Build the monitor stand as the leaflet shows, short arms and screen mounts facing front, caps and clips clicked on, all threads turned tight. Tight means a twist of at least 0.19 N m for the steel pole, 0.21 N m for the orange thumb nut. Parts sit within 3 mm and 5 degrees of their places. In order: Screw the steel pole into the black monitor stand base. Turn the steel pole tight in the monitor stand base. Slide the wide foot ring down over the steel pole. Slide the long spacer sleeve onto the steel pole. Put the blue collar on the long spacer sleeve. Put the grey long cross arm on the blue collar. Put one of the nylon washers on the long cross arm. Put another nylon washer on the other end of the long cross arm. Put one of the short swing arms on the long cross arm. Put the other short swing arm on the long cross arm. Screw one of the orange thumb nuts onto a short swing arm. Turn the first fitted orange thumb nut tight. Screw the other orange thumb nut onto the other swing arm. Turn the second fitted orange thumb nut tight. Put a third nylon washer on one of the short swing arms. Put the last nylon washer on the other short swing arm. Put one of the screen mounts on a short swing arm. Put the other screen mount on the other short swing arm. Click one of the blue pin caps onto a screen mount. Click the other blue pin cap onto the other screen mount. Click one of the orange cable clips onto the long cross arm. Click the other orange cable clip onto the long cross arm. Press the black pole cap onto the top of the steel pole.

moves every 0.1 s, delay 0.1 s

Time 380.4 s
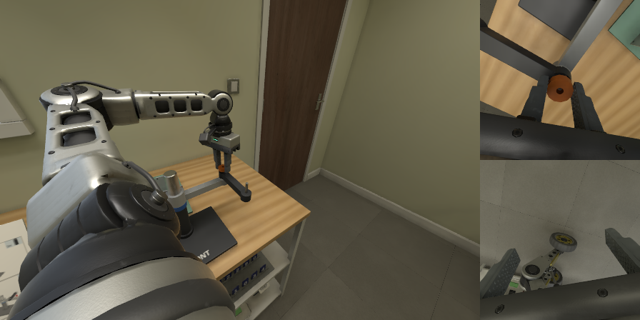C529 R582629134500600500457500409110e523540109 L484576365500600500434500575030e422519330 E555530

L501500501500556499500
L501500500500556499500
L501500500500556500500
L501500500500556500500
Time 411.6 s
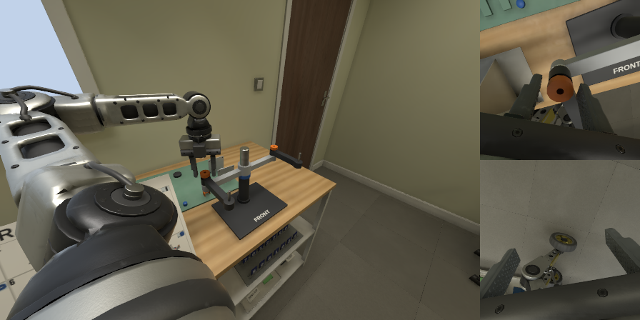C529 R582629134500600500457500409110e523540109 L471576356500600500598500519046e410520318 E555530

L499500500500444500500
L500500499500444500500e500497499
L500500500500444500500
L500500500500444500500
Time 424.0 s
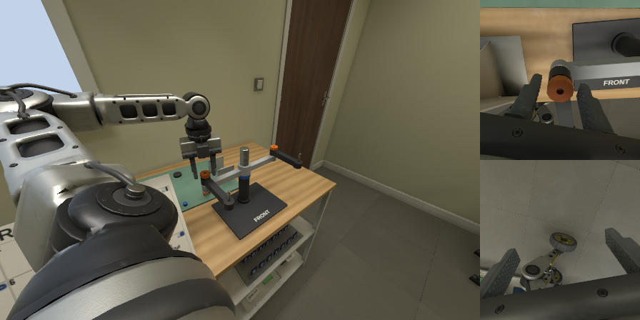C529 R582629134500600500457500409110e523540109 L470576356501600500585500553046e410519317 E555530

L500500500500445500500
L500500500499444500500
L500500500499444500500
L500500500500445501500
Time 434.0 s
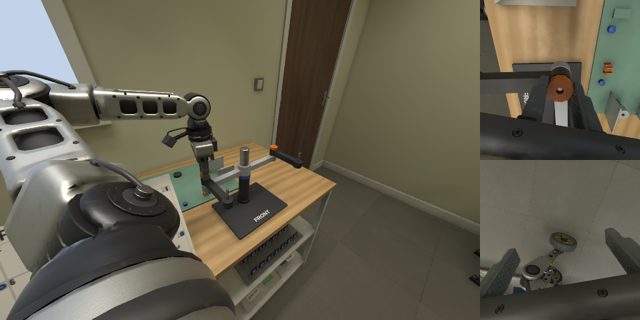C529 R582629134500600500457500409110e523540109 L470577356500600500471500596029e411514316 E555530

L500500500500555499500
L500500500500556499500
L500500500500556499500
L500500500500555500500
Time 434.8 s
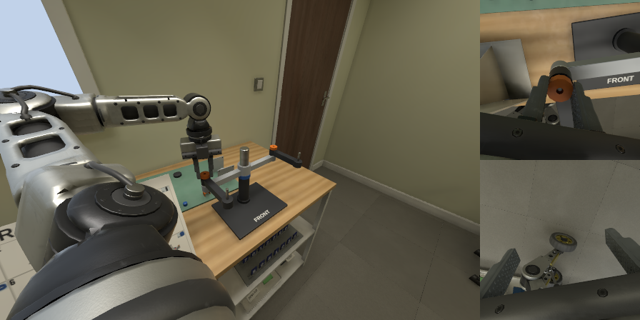C529 R582629134500600500457500409110e523540109 L470577356500600500600500507029e410521318 E555530

L500500500500555499500
L500500499500552499500
L500500499499533499500
hold
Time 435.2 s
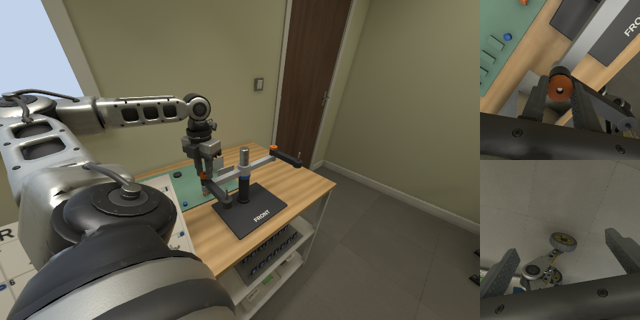C529 R582629134500600500457500409110e523540109 L470577356500600500582500442029e410522318 E555530

hold
L500500500500500500500
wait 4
L500500500500505500490
L500500500500510500500
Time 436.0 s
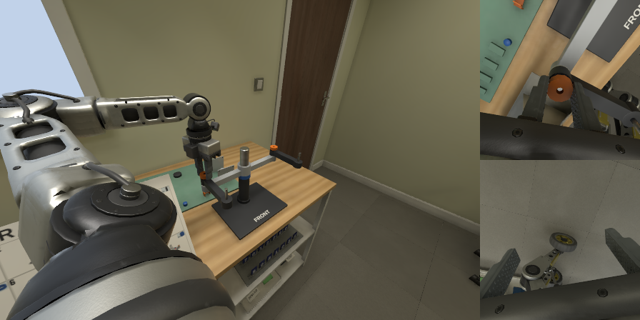C529 R582629134500600500457500409110e523540109 L470577357499600500580501441029e410522318 E555530

L500500499499509500500
hold
hold
hold
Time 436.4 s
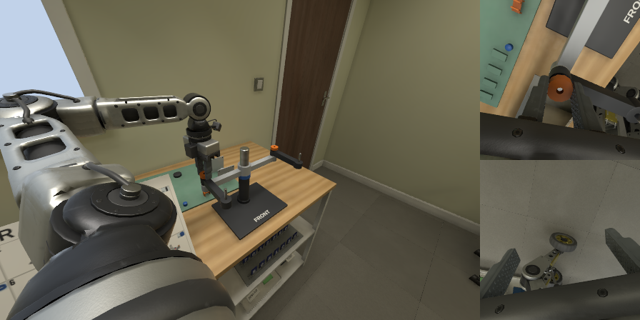C529 R582629134500600500457500409110e523540109 L470577357499600501575501434028e410522318 E555530

hold
L501500498499500499500
L502500497499499499500
hold
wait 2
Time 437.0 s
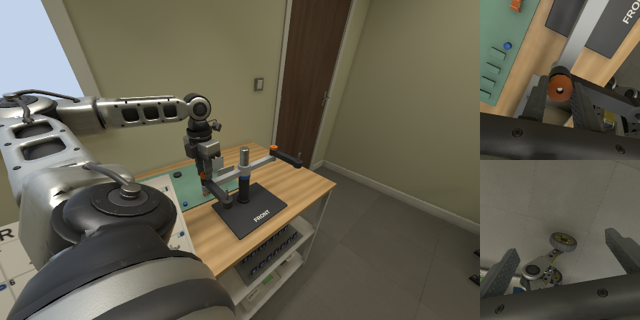C529 R582629134500600500457500409110e523540109 L471577356499600500576501435028e410522318 E555530

L501500499499500499519
hold
hold
L500500500
hold
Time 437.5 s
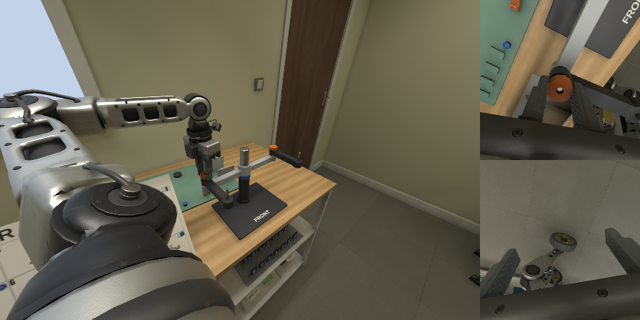C529 R582629134500600500457500409110e523540109 L471577356500600500577500436028e410522318 E555530

hold
hold
hold
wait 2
L499493500
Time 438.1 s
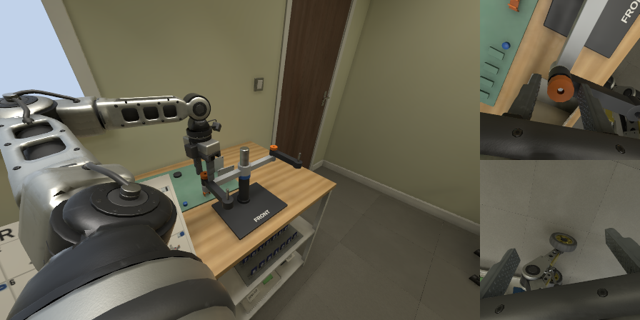C529 R582629134500600500457500409110e523540109 L471577356500600499576499435047e410522318 E555530

L497481501501499500500
L486477503502494499500
L469482507503487498500
L457492510505482497500
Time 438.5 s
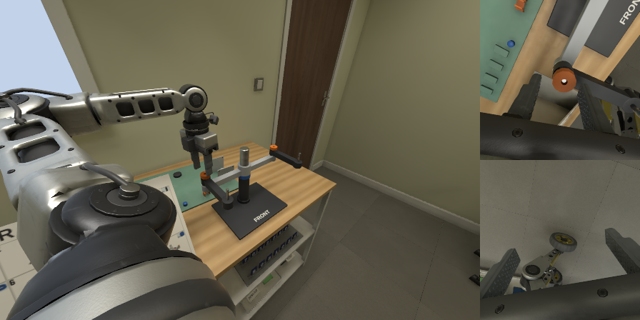C529 R582629134500600500457500409110e523540109 L466570357501600501580500441047e406520312 E555530

L452504511506480497500
L452513511506480497500
L454520510506480498500
L456524510506481499500
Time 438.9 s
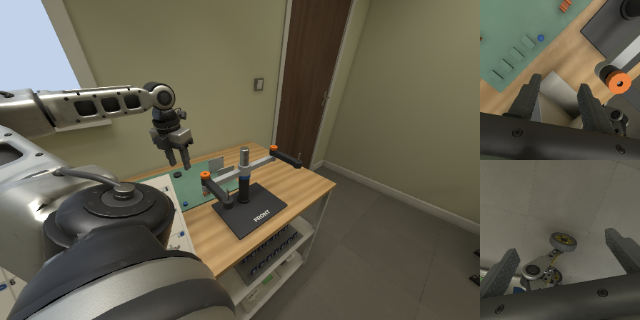C529 R582629134500600500457500409110e523540109 L445572362504599511595499467047e400518297 E555530

L458527510505482499500e492509480
L459529509505483500500
L460532509505484500500
L462532508506484500500
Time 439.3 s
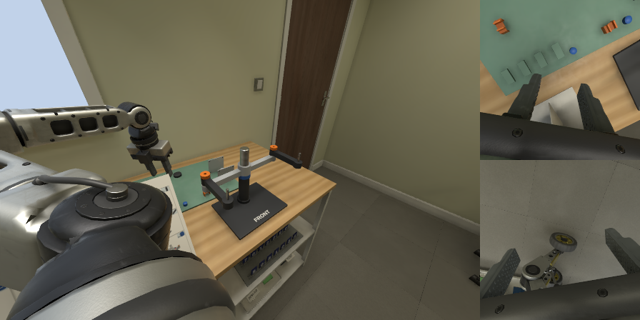C529 R582629134500600500457500409110e523540109 L427585366501598520600500494047e397522290 E555530

L463532508505485501500
L467528507504487501500
L475522505504490501500
L484513503503493501500
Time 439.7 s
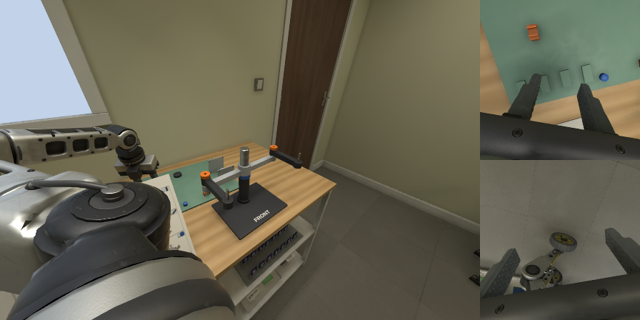C529 R582629134500600500457500409110e523540109 L413597369497597525599500514047e396525288 E555530

L493505501
hold
hold
hold
hold
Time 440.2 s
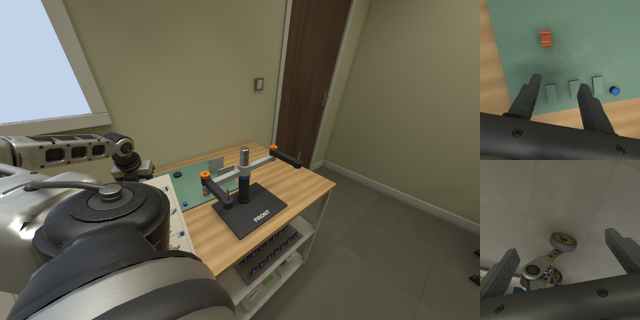C529 R582629134500600500457500409110e523540109 L409601370495596528598500520047e396526288 E555530

B503500500
B511500501
B522500502
B534500503
B545500504
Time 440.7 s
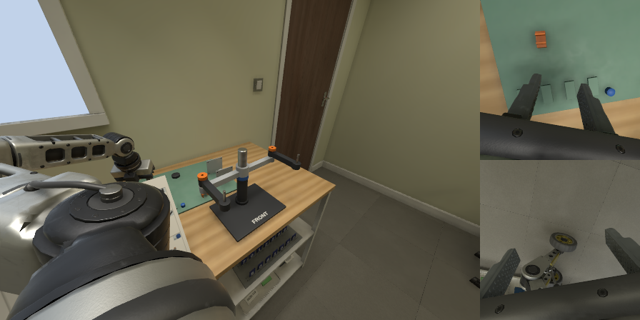C529 R582629134500600500457500410110e524540110 L409601370495596528598500520047e396526288 E555530

L501500501 B553500505
B558501506
B562501506
B563500506
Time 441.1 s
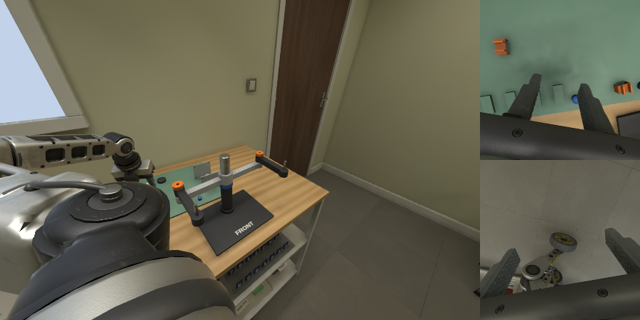C529 R582629134500600500457500409110e523540110 L409600370495596528598500520047e396526288 E555530

B563500506
B560500506
B554500505
B546500505
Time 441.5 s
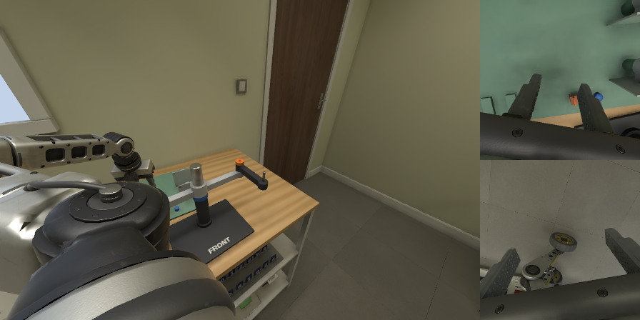C529 R582629134500600500457500409110e523540109 L409600370494596528598500520047e396526288 E555530

B538501504
B528501503
B516500501
hold
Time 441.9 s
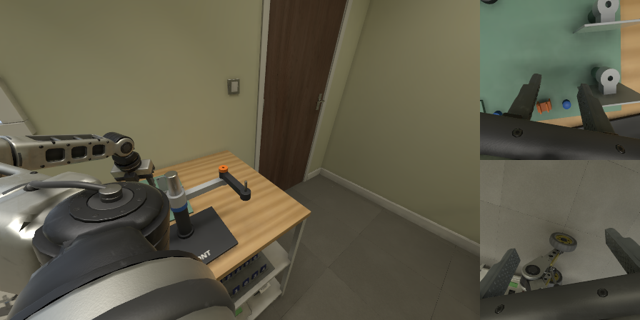C529 R582629134500600499458499409110e524540109 L408601370494596527598500520047e396526288 E555530

hold
hold
hold
hold
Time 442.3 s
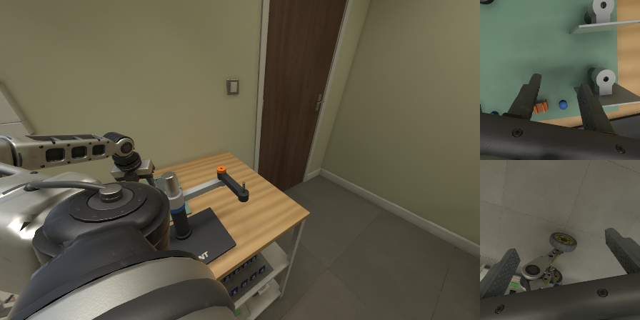C529 R582629134500600500457500409110e523540109 L409601370494596528598500520047e396526288 E555530

hold
L485504504502494501500
L470507508504487501500
L457510511505482502500
